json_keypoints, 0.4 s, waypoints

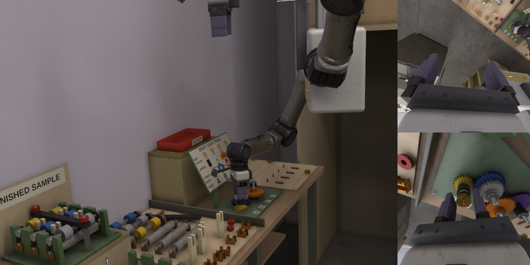R 353 -43 77, 1 0 -100, 38 -93 0, 36. L 327 461 729, 0 0 -100, 0 -100 0, 94. Base. Camera 173 1678 756, 18 -95 -23, -98 -17 -7
{"right": {"points": [352.5, -43.2, 196.8, 342.7, -17.3, 76.7, 363.8, -69.2, 76.8]}, "left": {"points": [327.3, 461.3, 849.2, 327.2, 404.2, 729.3, 327.2, 518.2, 729.2]}, "base": [0.0, 0.0, 0.000]}

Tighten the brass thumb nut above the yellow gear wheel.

{"right": {"points": [353.2, -43.4, 196.8, 326.3, -35.7, 76.8, 380.2, -50.8, 76.8]}, "left": {"points": [327.1, 461.4, 848.7, 327.1, 404.3, 728.8, 327.0, 518.3, 728.7]}}
